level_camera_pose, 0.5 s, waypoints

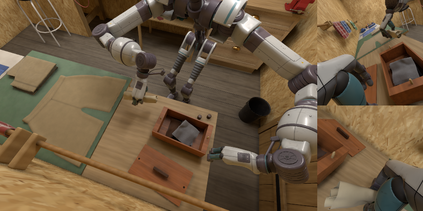R -92 782 460, -6 100 4, -39 1 -92, 5, tips 21 38 152, 30 61 154, 6 66 153. L 289 701 117, -16 99 5, 96 17 -21, 44, tips 21 -26 153, 30 -90 155, 6 -90 154. Camera 1690, 2 88 48, 100 -2 0
R477695365494600504461501408005t500500500i500500500m500500500 L572675279484599505596517479044t500500500i500500500m500500500

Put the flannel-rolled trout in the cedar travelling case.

R477689363490599505456500410000t502509498i499492497m500499500
